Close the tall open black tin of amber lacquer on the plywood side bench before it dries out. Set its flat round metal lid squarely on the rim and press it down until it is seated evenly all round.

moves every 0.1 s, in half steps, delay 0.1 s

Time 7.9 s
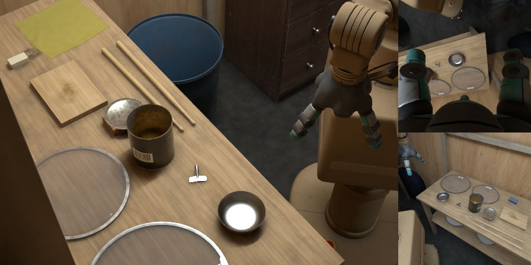C551 R559708426500600500483500401133t500420620i570540620m430540620e614618512

hold
R490504507t500504500i497498500m503498500
R475510519500498500500t500505500i496498500m504498500
R456516532500494500500t500505500i496498500m504498500
R437522542500492500500t500504499i497498499m503498499
R424528551500494500500t500504500i497498500m503498500
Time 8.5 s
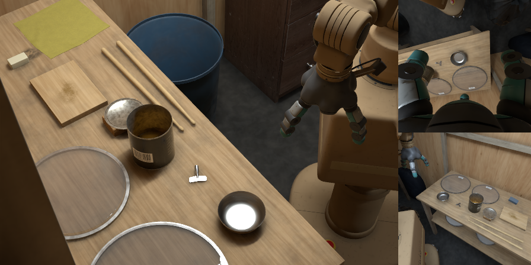C551 R552710431500600500487500401129t500425620i565538620m435538620e613618511

R420530556501494502500t500502501i497499501m502499501
R418530557501494502500t500510502i487493503m512493503
R418530557501494502500t500501500i499500500m501500500
R417530556501492502500t500506500i492495501m508495501
R415530557501492502500t500511501i486492501m515492501
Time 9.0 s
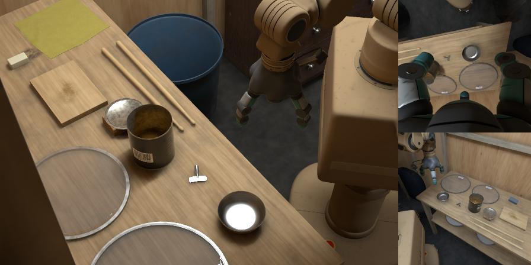C551 R530719447500600499493499400114t500432621i558534622m442534622e607618505

R416530558501494502500t500499499i502501499m498501499
R416532558501494502500t500493499i508505498m492504498
R416532558503492501500t500491498
R417530556503492501500
R417530556501494502500
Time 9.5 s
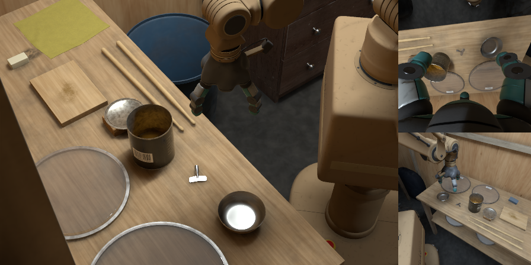C551 R507728462501600500500500400119t500430620i560535621m440535621e591621500

R418530557501494502500
R416530558501494502500
R415532557501494502500
R417532556501492502500
R417530556501492502500
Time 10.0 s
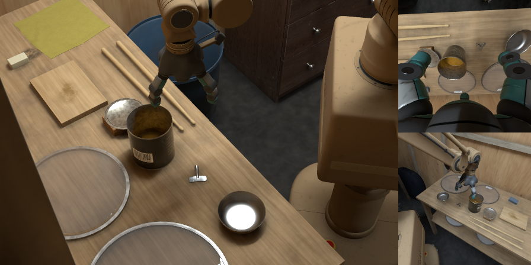C551 R484736478500600500507500400122t500429619i562536620m438536620e573628499

R417530556501494502500
R415530557501494502500
R417530556500494500500
R418532557500492500500
R421540555501492502500
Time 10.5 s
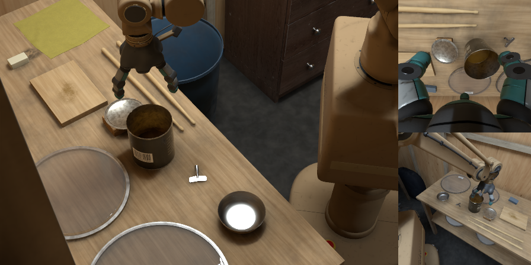C551 R461745494501600499513499401122t500429619i562536620m438536620e554639503

R427552549501494502500
R442568539501494502500
R460584527501494502500
R478588514501494502500
R493580504501494502500
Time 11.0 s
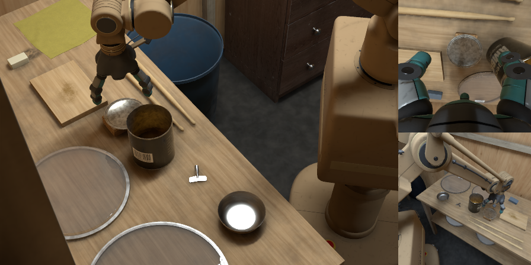C551 R445764504501600500520500402122t500429619i562536620m438536620e538657507

R500560500500494500500
R502540499
R500522500
hold
hold
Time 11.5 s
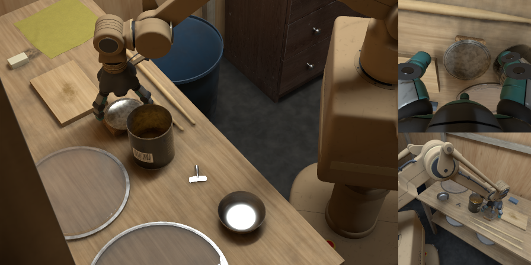C551 R444776505501600500523500403122t500429619i562536620m438536620e532666507

R503498501
hold
hold
R500502500
R502516496
R506532494
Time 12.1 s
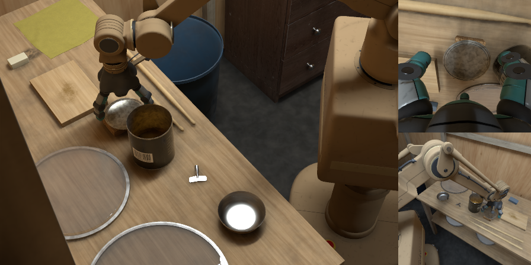C551 R445777505501600500523500403122t500429619i562536620m438536620e532666507

R504538495
R503536498
R502526499
R500516500
hold
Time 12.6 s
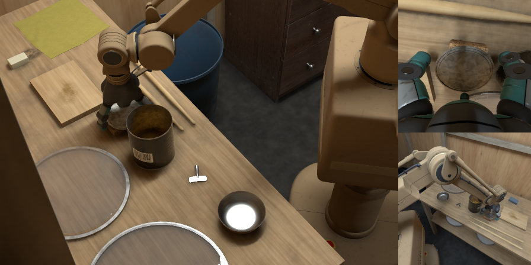C551 R445786504500600500523500403122t500429619i562536620m438536620e529672507

hold
Rt500502500i500500499m500500499
R502500499t500506500i496498499m503498499
Ri494496500m506496500
Rt500506500i496497500m504497500
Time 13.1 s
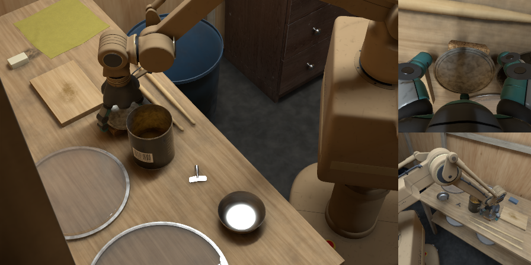C551 R445787504501600500523500403117t500432619i560534619m440535619e529672507

Rt500506500i495497500m505497500
Ri496497500m504497500
Rt500502500i498499500m502499500
Rt500503501i496497501m505497501
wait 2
R500478500
R500456500
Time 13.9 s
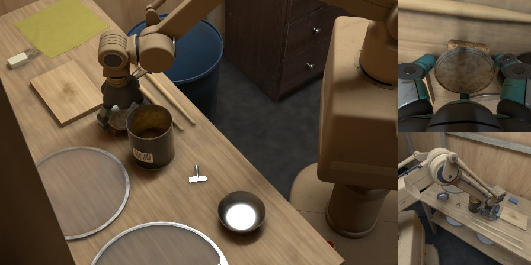C551 R445787504501600500523500403107t500437620i556532620m444532620e529672507

R501434502
R502416499
R504404495
R510400486
R525412466
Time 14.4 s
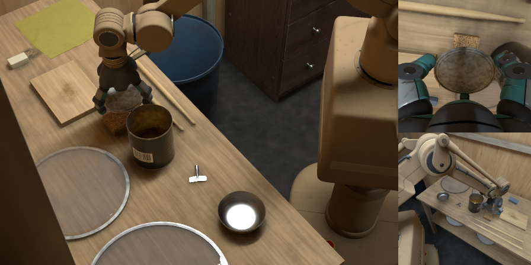C551 R446768503501600500523500403107t500437620i556532620m444532620e536660507

R541434443
R553462424
R555488417
R551500425
R544504439
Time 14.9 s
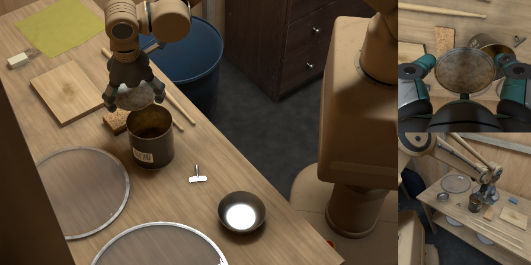C551 R457753487500600500523500403107t500437620i556532620m444532620e547646500

R532504457
R520502472
R508500487
hold
hold
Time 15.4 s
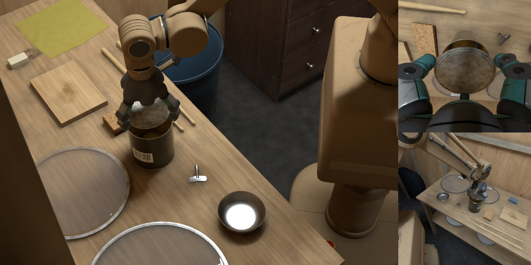C551 R464754476500600500523500403107t500437620i556532620m444532620e550644496

hold
hold
R503516501
R503532501
R501534502
